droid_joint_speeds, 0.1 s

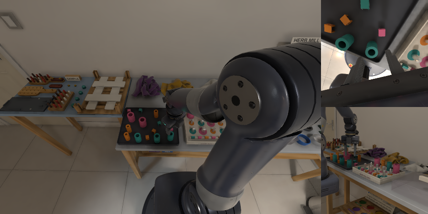R joints -18 17 115 0 49 -25, 354 94 897, 0 0 -100, 68 -73 1, 48. Torso joints 451. Base. Head 0 50. Camera 17 154 1472, 64 0 -77, 0 -100 0

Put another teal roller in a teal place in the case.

[-0.01, 0.00, 0.03, 0.00, -0.03, 0.01, 0.56, 0.000, 0.000, 0.000, 0.00, 0.00, 0.00]
